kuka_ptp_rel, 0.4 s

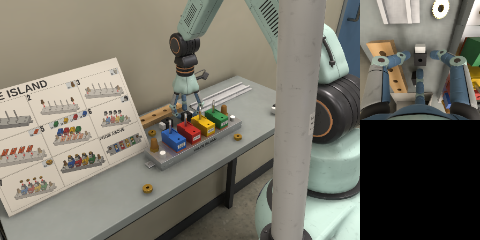R joints 3 30 107 1 35 -153, 464 -27 37, 0 0 -100, -85 52 0, 47, tips 0 -32 146, 28 16 146, -27 15 146. Torso joints 280. Base. Camera -241 555 586, 66 -52 -54, -63 -77 -3

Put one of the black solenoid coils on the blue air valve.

PTP_REL {A1 -0.01, A2 1.29, A3 0.00, A4 0.03, A5 -1.29, A6 -0.03}
GRIP(47.4)
